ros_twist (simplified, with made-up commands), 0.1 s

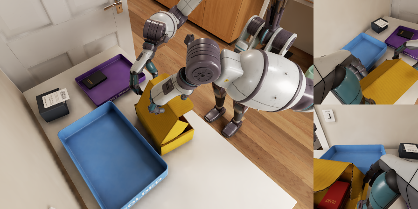R 718 -82 123, 9 54 -84, 98 -19 -2, 49, tips 21 23 153, 30 92 154, 6 93 155. L 754 106 254, -35 -9 -93, -86 42 28, 66, tips 21 -15 153, 30 -101 154, 6 -102 154. Base. Camera 1051 423 834, -35 -47 -81, -77 63 -4

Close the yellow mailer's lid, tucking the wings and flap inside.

right_twist: {linear: {x: 0.005, y: 0.019, z: -0.064}, angular: {x: 0.00, y: 0.10, z: -0.18}}
right_gripper: {position: 0.050}
right_thumb: {thumb_x: 0.000, thumb_y: 0.000, thumb_z: 0.000}
right_index: {index_x: 0.000, index_y: 0.000, index_z: 0.000}
right_middle: {middle_x: 0.000, middle_y: 0.000, middle_z: 0.000}
left_twist: {linear: {x: -0.029, y: -0.117, z: -0.050}, angular: {x: 0.65, y: 0.35, z: 0.47}}
left_gripper: {position: 0.067}
left_thumb: {thumb_x: 0.000, thumb_y: 0.000, thumb_z: 0.000}
left_index: {index_x: 0.000, index_y: 0.000, index_z: 0.000}
left_middle: {middle_x: 0.000, middle_y: 0.000, middle_z: 0.000}
cmd_vel: {linear: {x: 0.000, y: 0.000}, angular: {z: 0.00}}
